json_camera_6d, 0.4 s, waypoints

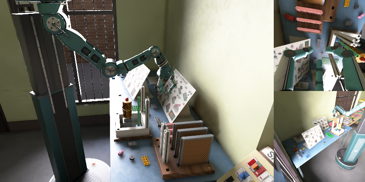R 167 -4 1137, 1 89 45, -97 -11 23, 43, tips 0 -30 152, 26 15 152, -26 15 152. Base. Camera 1565, -1 -90 -44
{"arm": {"position": [0.167, -0.004, 1.137], "rotation": [-0.254, 0.433, -0.865, -0.967, -0.108, 0.230], "gripper": 0.043, "thumb": [0.000, -0.030, 0.152], "index": [0.026, 0.015, 0.152], "middle": [-0.026, 0.015, 0.152]}, "base": [0.000, 0.000, 0.000]}

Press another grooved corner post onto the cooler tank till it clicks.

{"arm": {"position": [0.167, -0.005, 1.137], "rotation": [-0.254, 0.433, -0.865, -0.967, -0.107, 0.231], "gripper": 0.043, "thumb": [0.000, -0.030, 0.152], "index": [0.025, 0.015, 0.153], "middle": [-0.025, 0.015, 0.153]}, "base": [0.010, -0.001, -0.222]}
